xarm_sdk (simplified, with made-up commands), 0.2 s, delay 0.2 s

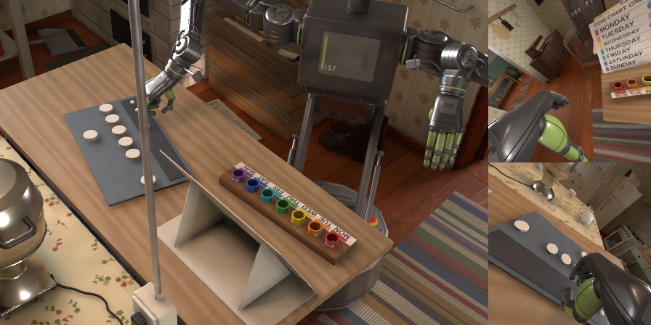R 274 -531 79, 2 -3 -100, 69 -72 4, 7, tips 17 31 107, 18 63 108, 6 43 74, -10 40 65, -21 39 59. L 436 246 285, 0 0 -100, -100 0 0, 96, tips 15 12 123, 21 -106 124, 4 -106 125, -13 -107 122, -28 -104 102. Base. Camera 1689 77 1262, -72 -17 -67, -26 96 4
right.set_servo_cartesian([274.0, -530.8, 79.5, 177.6, 0.3, 43.7])
right.set_gripper_position(60)
right.move_thumb(17.4, 31.4, 106.9)
right.move_index(17.7, 62.9, 108.1)
right.move_middle(5.9, 43.4, 74.0)
right.move_ring(-9.5, 40.0, 65.5)
right.move_little(-21.5, 39.2, 59.1)
left.set_servo_cartesian([436.3, 245.9, 284.7, 180.0, 0.1, -90.0])
left.set_gripper_position(850)
left.move_thumb(15.1, 12.0, 123.1)
left.move_index(21.1, -105.7, 124.2)
left.move_middle(4.0, -106.2, 125.3)
left.move_ring(-12.5, -106.9, 121.5)
left.move_little(-28.1, -104.4, 102.2)
base.move(0.0, 0.0, 0.0)

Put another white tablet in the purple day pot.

right.set_servo_cartesian([216.4, -611.7, 76.8, 177.8, 0.2, 39.1])
right.set_gripper_position(57)
right.move_index(17.5, 62.6, 107.9)
right.move_middle(5.8, 43.7, 74.3)
right.move_ring(-9.5, 40.0, 65.6)
right.move_little(-21.1, 39.4, 58.8)
left.set_servo_cartesian([436.5, 245.7, 285.0, 180.0, 0.1, -90.0])
